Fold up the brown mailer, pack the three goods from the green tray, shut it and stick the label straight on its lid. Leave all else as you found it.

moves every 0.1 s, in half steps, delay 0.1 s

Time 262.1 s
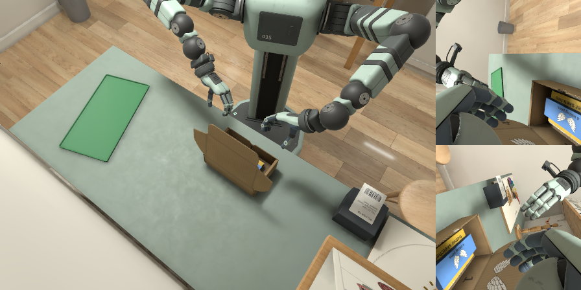C561 R496707400494590456583480448060t513503605i518575605m503575606r490576602e436650486 L539702369458586472555500417060t513497605i518424605m503425605r489424602e620642410

R479484516494440517500
R477488515494442517500
R473488514494442517500
R473488514494442517500
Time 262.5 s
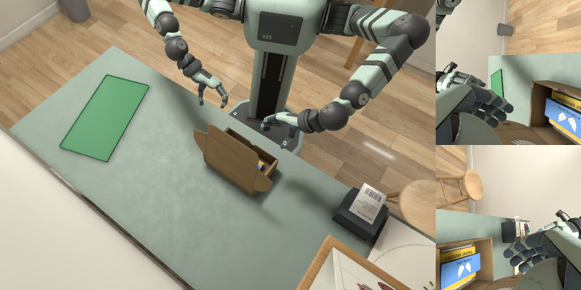C561 R491705403504587451599490489060t513503605i518575605m503575606r490576602e435652489 L539702369457586472555500416060t513497605i518424605m503425605r489424602e620642410

R478488514495446515500
R488490510496466509500
R497494505498486504500
hold
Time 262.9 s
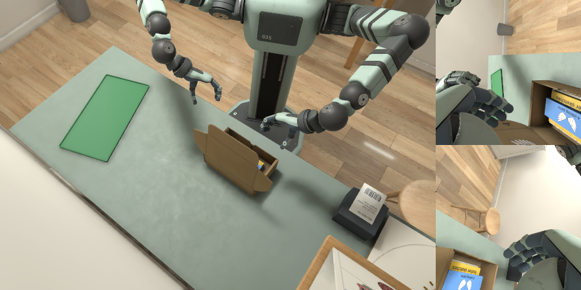C561 R486702405513586450597500525060t513503605i518575605m503575606r490576602e437647486 L539702369457586472555500417060t513497605i518424605m503425605r489424602e620642410

hold
hold
hold
R504500502
hold
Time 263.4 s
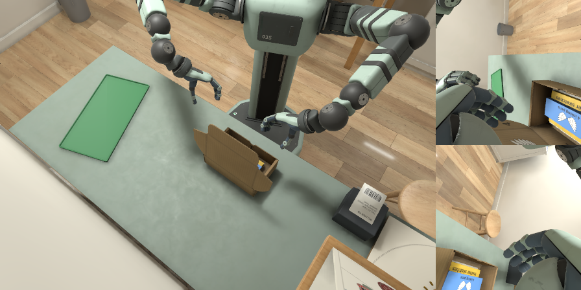C561 R486702405514586451596500527060t513503605i518575605m503575606r490576602e437647486 L539702369457586472555500417060t513497605i518424605m503425605r489424602e620642410

R504500502
hold
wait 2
B500503497
L504498502 B502513489
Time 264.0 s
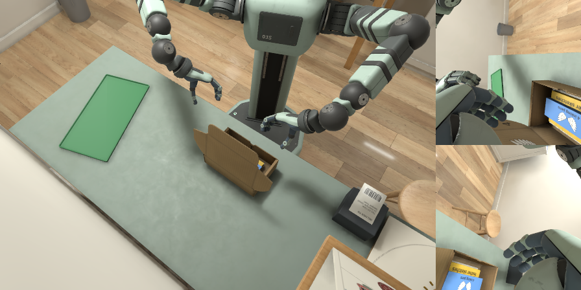C561 R486703405514586451596500527060t513503605i518575605m503575606r490576602e438647486 L539702369457586472555500417060t513497605i518424605m503425605r489424602e620642410

B505527476
L510500498 B507540465
B509550456
B511557450
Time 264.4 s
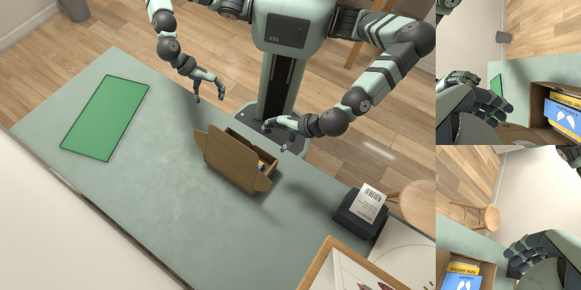C561 R490703406510586450598500519060t513503605i518575605m503575606r490576602e446647489 L540702366455586475548500412060t513497605i518424605m503425605r489424602e624642402

B512560447
B512560447
B511555451
B509546459
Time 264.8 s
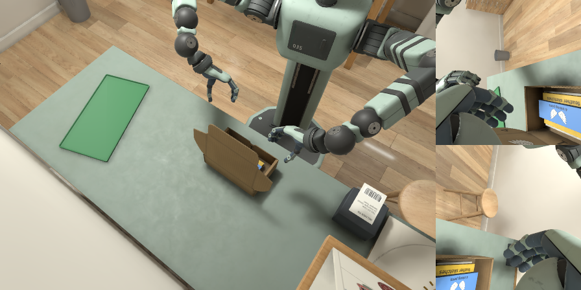C561 R500703405502586449600500503060t513503605i518575605m503575606r490576602e469647495 L543702358452586483534500406060t513497605i518424605m503425605r489424602e630642381

B507537467
B504524479
B501510491
hold
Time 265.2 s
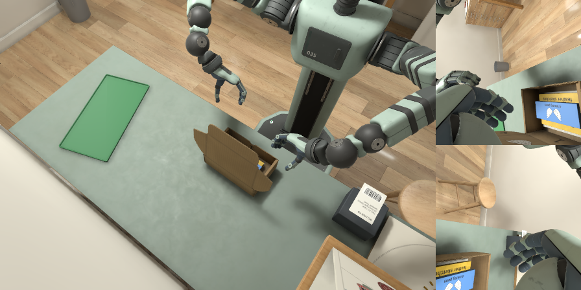C561 R505703404497586449600500495060t513503605i518575605m503575606r490576602e483647497 L544702353450586487526500403060t513497605i518424605m503425605r489424602e633642367

hold
hold
hold
hold
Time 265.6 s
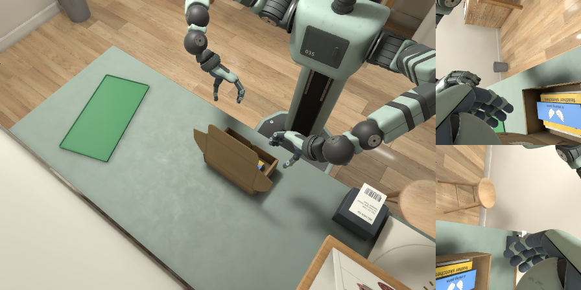C561 R504703405498586449600500495060t513503605i518575605m503575606r490576602e484647497 L543702354451586487526500403060t513497605i518424605m503425605r489424602e633642367

hold
hold
hold
hold
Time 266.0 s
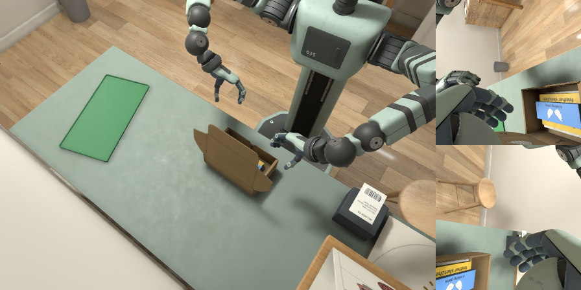C561 R504703405497586449600500495060t513503605i518575605m503575606r490576602e484647497 L543702354451586487526500403060t513497605i518424605m503425605r489424602e633642367

R470500461 L472502488
R442500418 L446506473501502498500
R432506402503500499500 L439512465
R441506411 L449512468
